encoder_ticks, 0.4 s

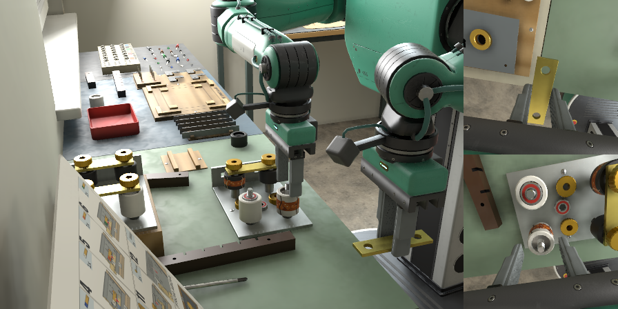R joints 88 -15 -90 70 89 -89 90, 504 245 76, 0 0 -100, -9 -100 0, 50. L joints 115 81 -113 105 94 -91 17, 496 518 123, 0 0 -100, -10 -99 0, 25. Torso joints 489. Base. Camera 879 964 504, -32 -85 -42, -93 37 -3
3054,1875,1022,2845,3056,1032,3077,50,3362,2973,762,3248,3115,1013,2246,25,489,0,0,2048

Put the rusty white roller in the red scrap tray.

3052,1876,995,2845,3063,1059,3077,50,3368,2972,767,3247,3118,1004,2246,17,483,0,0,2048
